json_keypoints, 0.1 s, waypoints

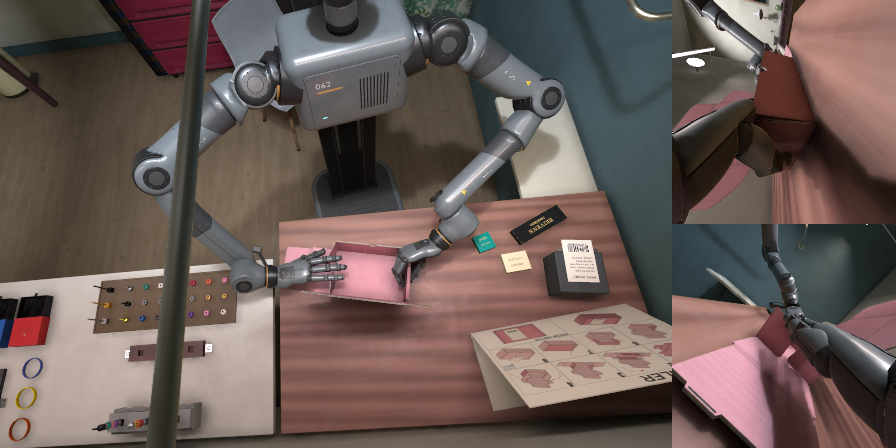R 436 -201 812, 11 53 -84, 8 84 54, 28, tips 58 103 74, 33 143 96, 6 152 102, -22 143 99. L 510 43 826, 63 -33 -71, 23 94 -24, 4, tips 13 -35 122, 24 -54 123, 6 -58 124, -14 -63 122. Base. Camera 692 -101 1858, -35 -2 -94, 22 97 -10
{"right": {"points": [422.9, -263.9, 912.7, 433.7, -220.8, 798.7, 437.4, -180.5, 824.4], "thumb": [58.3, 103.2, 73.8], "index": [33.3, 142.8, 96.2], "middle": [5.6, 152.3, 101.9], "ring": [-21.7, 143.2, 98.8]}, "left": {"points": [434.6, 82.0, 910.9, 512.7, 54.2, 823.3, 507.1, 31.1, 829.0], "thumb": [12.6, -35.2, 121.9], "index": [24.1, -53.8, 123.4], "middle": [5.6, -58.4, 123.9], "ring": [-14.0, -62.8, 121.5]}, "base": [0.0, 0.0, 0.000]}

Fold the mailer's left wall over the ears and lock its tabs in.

{"right": {"points": [419.4, -255.2, 913.4, 429.4, -212.6, 799.1, 437.3, -172.5, 824.9], "thumb": [58.1, 103.2, 74.2], "index": [33.5, 142.8, 96.2], "middle": [5.6, 152.2, 102.2], "ring": [-21.7, 145.9, 95.1]}, "left": {"points": [434.8, 81.0, 894.6, 512.0, 51.2, 807.1, 507.4, 32.3, 811.8], "thumb": [18.2, -49.6, 117.7], "index": [23.2, -47.1, 121.5], "middle": [5.6, -54.0, 122.9], "ring": [-14.0, -58.8, 120.5]}}
